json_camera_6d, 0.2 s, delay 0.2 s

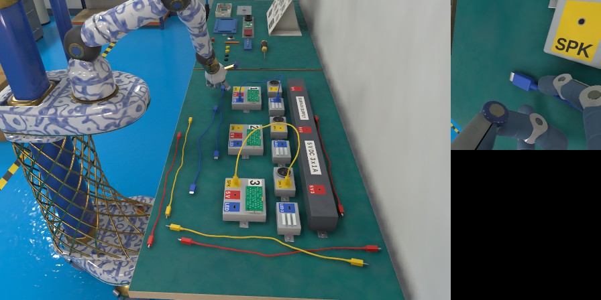R -14 -287 1597, 24 26 93, -28 94 -19, 33, tips 0 28 102, 20 12 147, -19 12 147. Base. Camera 780, -2 -80 -61
{"arm": {"position": [-0.014, -0.287, 1.597], "rotation": [0.929, 0.218, -0.300, -0.283, 0.940, -0.192], "gripper": 0.033, "thumb": [0.000, 0.028, 0.102], "index": [0.020, 0.012, 0.147], "middle": [-0.019, 0.012, 0.147]}, "base": [0.000, 0.000, 0.000]}

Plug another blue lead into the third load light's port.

{"arm": {"position": [-0.009, -0.288, 1.625], "rotation": [0.920, 0.226, -0.320, -0.295, 0.937, -0.188], "gripper": 0.033, "thumb": [0.000, 0.028, 0.102], "index": [0.019, 0.012, 0.146], "middle": [-0.020, 0.012, 0.147]}, "base": [0.000, 0.000, 0.000]}
